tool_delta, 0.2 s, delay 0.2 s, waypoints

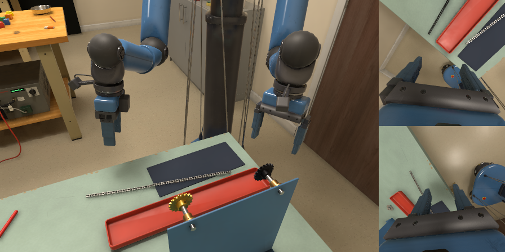R -209 440 526, -10 99 -12, -1 12 99, 54. L 211 426 483, -7 99 -15, -80 4 60, 94. Camera 1383, 0 62 79, 100 1 0

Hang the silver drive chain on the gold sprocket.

R494486505500505535475 L500500500
